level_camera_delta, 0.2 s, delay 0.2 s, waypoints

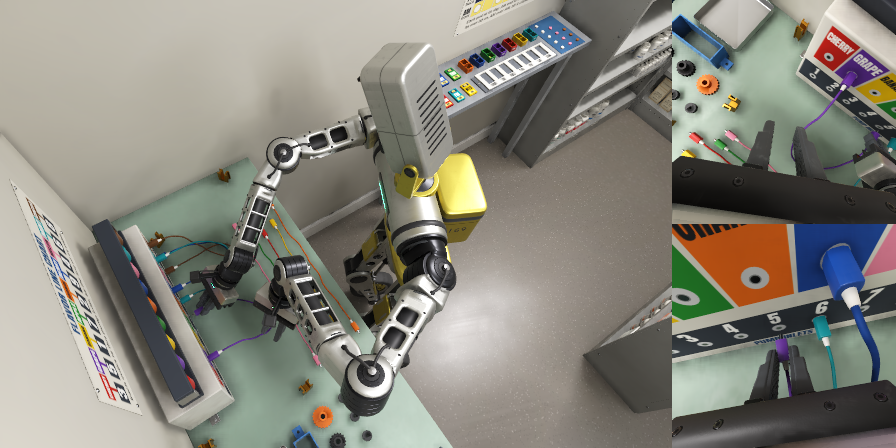R -306 1214 395, -53 76 -36, -56 0 83, 14. L -101 1078 294, -24 89 -39, -86 0 52, 25. Base. Camera 1277, 4 88 48, 100 -5 0

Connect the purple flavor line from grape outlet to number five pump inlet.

R488500492500500500486 L499500500501501500500 B500500500
